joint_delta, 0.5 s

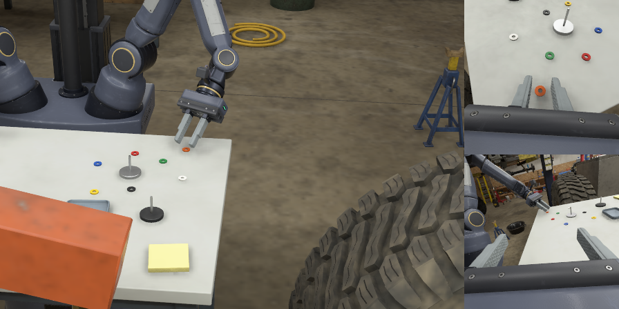R joints 17 34 7 94 57 87 59, 459 -98 132, -11 99 -7, 99 10 -13, 110. L joints 73 9 27 116 55 41 60, 421 393 28, 70 -34 -62, -44 -90 0, 30. Torso joints 405. Camera 1996 572 866, -87 -4 -48, -6 100 3

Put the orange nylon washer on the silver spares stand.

L535526539504501477481500
